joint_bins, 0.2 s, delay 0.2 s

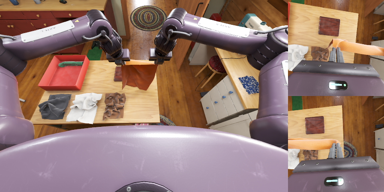R joints 91 29 -93 93 -73 -20 150, 569 -76 380, 42 6 -90, 5 -100 -5, 2. L joints 90 37 -92 98 -74 -21 150, 563 126 380, 43 -3 -90, 3 -100 5, 3. Torso joints 943. Base. Head 0 63. Camera 97 0 837, 46 0 -89, 0 -100 0

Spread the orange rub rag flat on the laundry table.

129 125 129 120 129 129 122 7 129 126 129 121 130 128 123 9 128 128 128 128 128 128
